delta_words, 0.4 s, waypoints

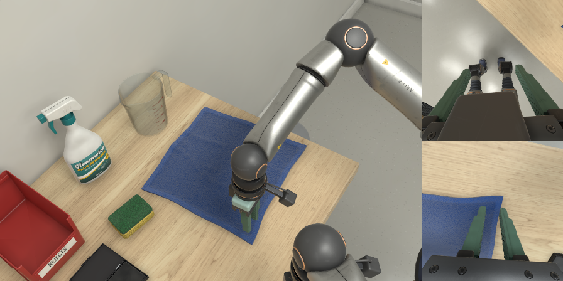R 7 895 488, -1 100 1, -52 0 -85, 24. L 93 792 261, 0 100 0, -16 0 99, 80. Camera 963, -7 77 63, 100 9 0

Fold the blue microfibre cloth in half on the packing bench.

R left 2 down 49 near 4 tipnear 1 L right 0
